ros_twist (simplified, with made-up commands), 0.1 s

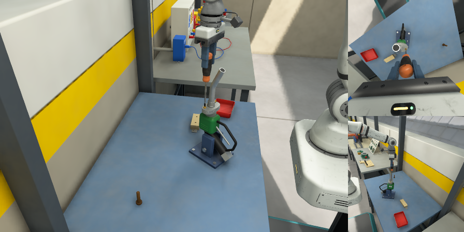R 494 -31 401, 0 0 -100, 35 94 0, 33. Base. Camera 383 816 744, 22 -81 -55, -97 -26 0

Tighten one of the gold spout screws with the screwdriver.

twist: {linear: {x: 0.000, y: 0.000, z: 0.000}, angular: {x: 0.00, y: 0.00, z: 0.00}}
gripper: {position: 0.023}
cmd_vel: {linear: {x: 0.000, y: 0.000}, angular: {z: 0.00}}
